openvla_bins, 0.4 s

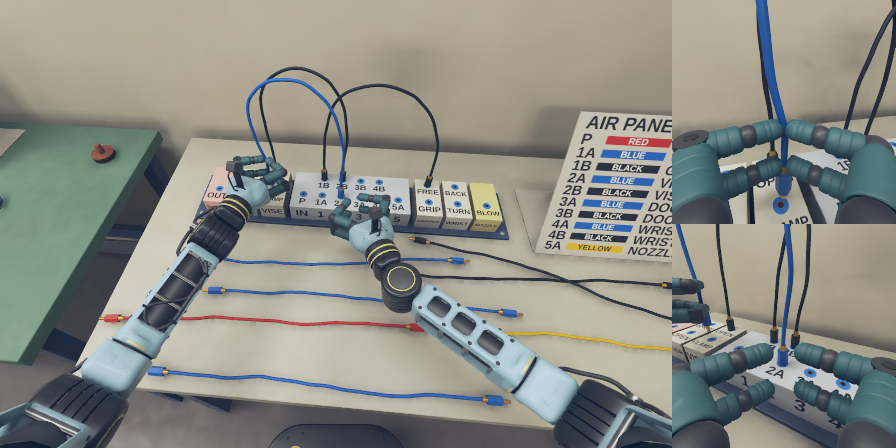R 33 -49 692, -34 -71 61, 94 -31 17, 15, tips 19 -16 109, 19 16 109, -19 16 109, -19 -16 109. L -141 -135 717, 34 -73 59, 94 25 -23, 0, tips 19 8 108, 19 -8 108, -19 -8 109, -19 9 109. Base. Head 0 54. Camera 644, 0 -58 -81

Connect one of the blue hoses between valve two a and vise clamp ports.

128 128 128 128 128 128 35 128 128 128 128 128 128 128 128 128 128 128 128 129 134 135 134 124 131 0 128 128 128 128 128 128 128 128 128 128 128 128 128 128 128 128 128
